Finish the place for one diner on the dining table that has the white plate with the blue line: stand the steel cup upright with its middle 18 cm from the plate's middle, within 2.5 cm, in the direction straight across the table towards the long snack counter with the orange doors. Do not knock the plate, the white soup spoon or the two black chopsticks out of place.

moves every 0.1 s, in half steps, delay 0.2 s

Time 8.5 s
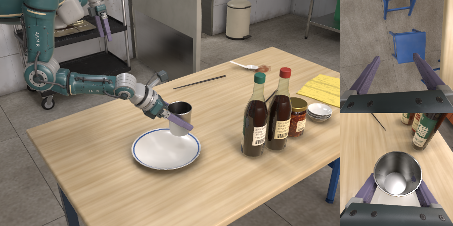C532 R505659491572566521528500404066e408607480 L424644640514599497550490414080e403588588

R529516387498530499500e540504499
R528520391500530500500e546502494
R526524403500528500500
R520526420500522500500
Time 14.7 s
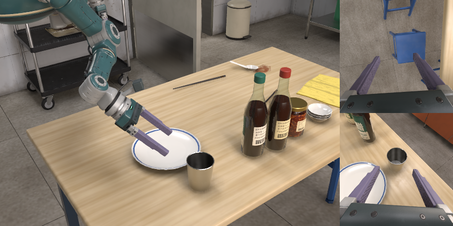C532 R490647452575566492489500401080e445595511 L424644640513599497550490414080e403588588

hold
hold
hold
hold
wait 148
done
